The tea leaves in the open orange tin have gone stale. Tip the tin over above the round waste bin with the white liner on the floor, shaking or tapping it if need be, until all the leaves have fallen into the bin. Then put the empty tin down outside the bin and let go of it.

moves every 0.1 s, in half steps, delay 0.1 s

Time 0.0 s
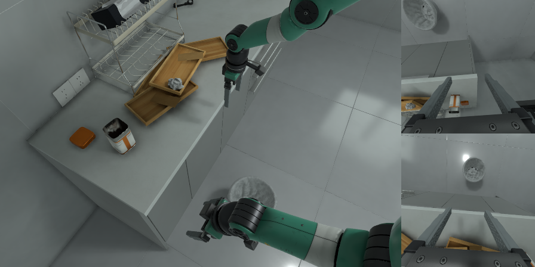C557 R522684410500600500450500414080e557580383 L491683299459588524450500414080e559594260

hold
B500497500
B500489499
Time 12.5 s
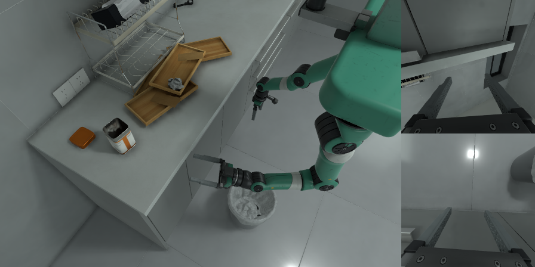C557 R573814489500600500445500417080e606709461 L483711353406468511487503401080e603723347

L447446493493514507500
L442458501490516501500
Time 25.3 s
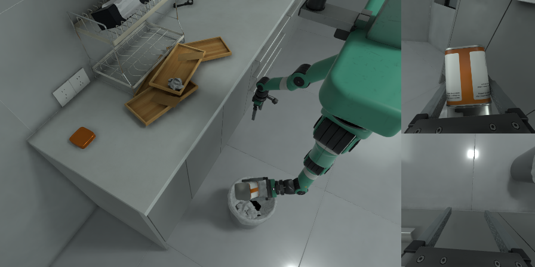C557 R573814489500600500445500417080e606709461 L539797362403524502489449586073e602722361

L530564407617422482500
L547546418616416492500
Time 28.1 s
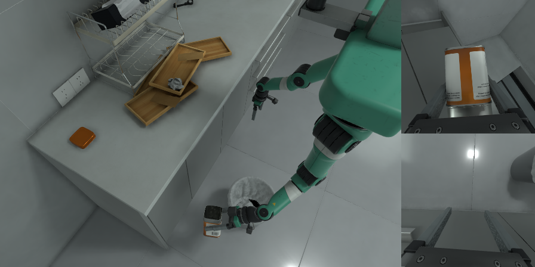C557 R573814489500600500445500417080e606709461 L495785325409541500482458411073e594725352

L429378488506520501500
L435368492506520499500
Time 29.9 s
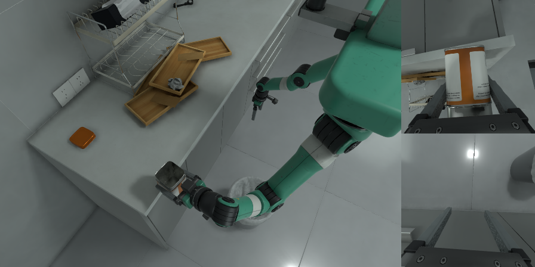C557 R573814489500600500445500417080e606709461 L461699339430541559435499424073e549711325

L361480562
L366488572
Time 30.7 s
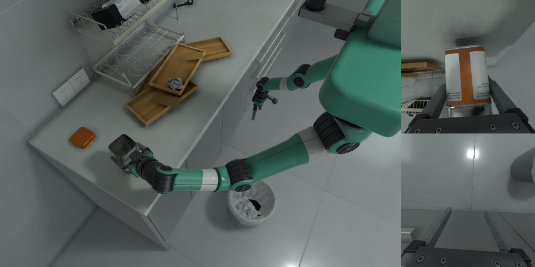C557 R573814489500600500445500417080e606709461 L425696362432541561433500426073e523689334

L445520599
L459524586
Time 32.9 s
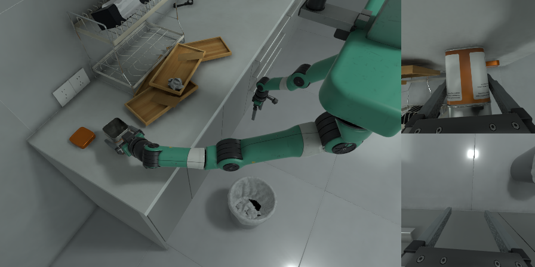C557 R573814489500600500445500417080e606709461 L413703384432541561433500425080e516679347

L562492446
L573490437
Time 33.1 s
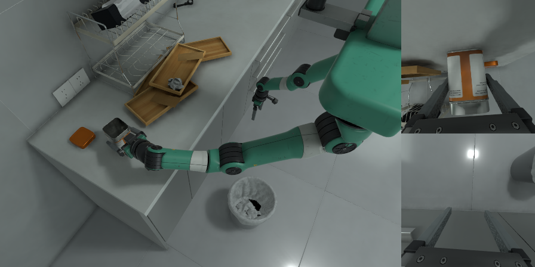C557 R573814489500600500445500417080e606709461 L416703382432541561434500425080e519684345

L576490433
L575490435
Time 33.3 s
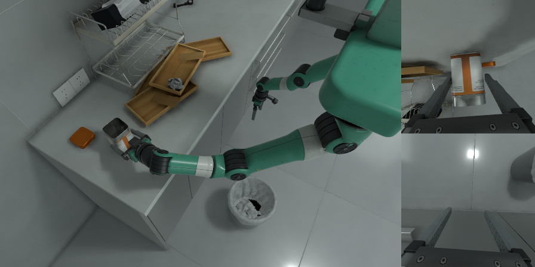C557 R573814489500600500445500417080e606709461 L421702377431541560434499425080e522690343

L562492446
L547494462
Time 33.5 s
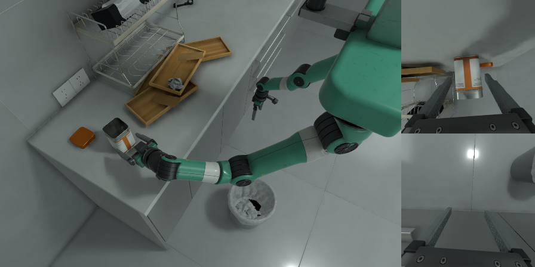C557 R573814489500600500445500417080e606709461 L427701372431541560434499425080e526695340

L528498477
hold
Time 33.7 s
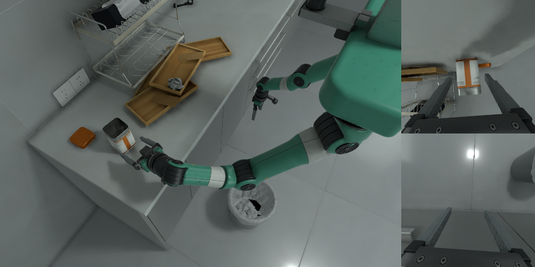C557 R573814489500600500445500417080e606709461 L431701368431541560434499425080e529698338

hold
hold
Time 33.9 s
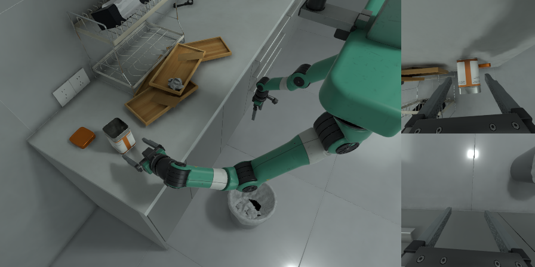C557 R573814489500600500445500417080e606709461 L433700367432541561434500425080e530699338

hold
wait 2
L498498500
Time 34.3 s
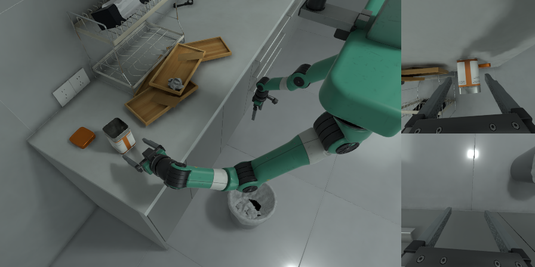C557 R573814489500600500445500417080e606709461 L433700367432541561433500425080e530699337

hold
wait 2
L500500498
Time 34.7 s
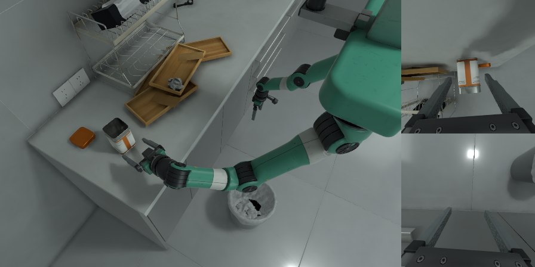C557 R573814489500600500445500417080e606709461 L433700367432541561433500425080e530699337

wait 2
L500500500
hold
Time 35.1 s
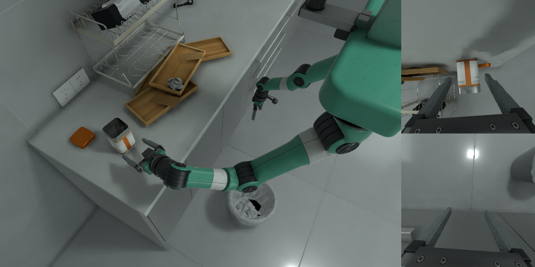C557 R573814489500600500445500417080e606709461 L433700366432541561433500425080e530699337

hold
hold
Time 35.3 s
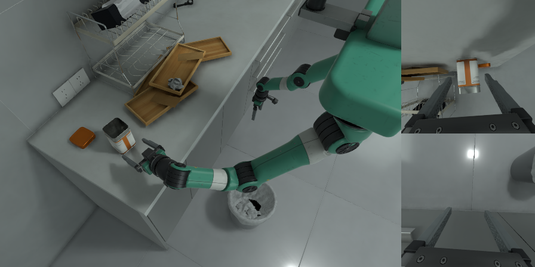C557 R573814489500600500445500417080e606709461 L433700366432541561433500425080e530699337

hold
hold
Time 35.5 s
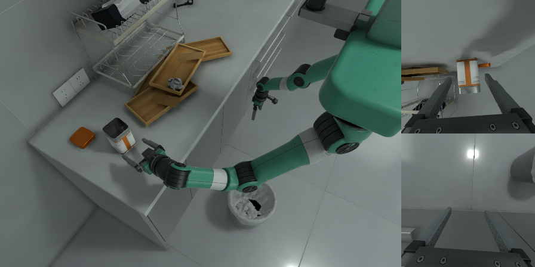C557 R573814489500600500445500417080e606709461 L433700366432541561433500425080e530699337

hold
hold
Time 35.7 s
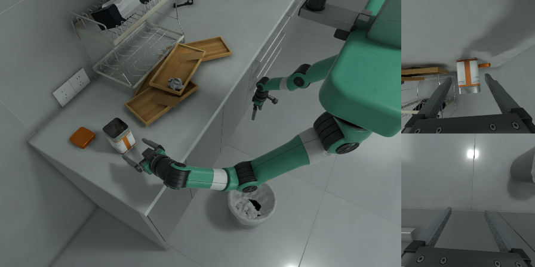C557 R573814489500600500445500417080e606709461 L433700366432541561433500425080e530699337

done
